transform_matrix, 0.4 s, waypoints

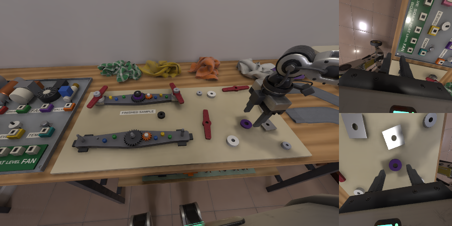R 358 -360 904, 0 0 -100, -100 8 0, 58. L 301 429 1014, 0 0 -100, 100 -10 0, 24. Base. Head -10 49. Camera 116 -13 1269, 64 -11 -76, -17 -99 0
right matrix: -0.081 -0.997 0.000 0.358 -0.997 0.081 0.003 -0.360 -0.003 0.000 -1.000 0.904; gripper: 0.058
left matrix: 0.099 0.995 -0.001 0.301 0.995 -0.099 0.000 0.429 0.000 -0.001 -1.000 1.014; gripper: 0.024
base: 0.000 0.000 0.000
head: -0.170 0.862

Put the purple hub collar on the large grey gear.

right matrix: -0.082 -0.997 0.002 0.359 -0.997 0.082 0.002 -0.358 -0.002 -0.002 -1.000 0.866
left matrix: 0.099 0.995 -0.001 0.301 0.995 -0.099 0.000 0.430 0.000 -0.001 -1.000 1.014
head: -0.168 0.862
